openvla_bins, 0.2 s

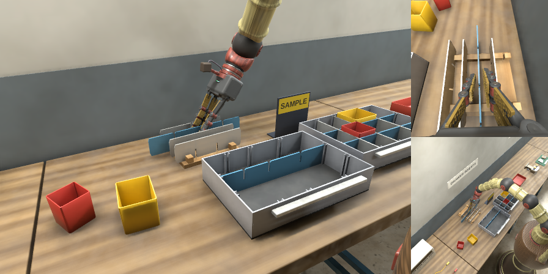R -18 -14 781, -48 87 12, -46 -37 81, 18. Camera 369, -5 -90 -43

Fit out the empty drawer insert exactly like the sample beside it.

128 128 128 128 128 128 0
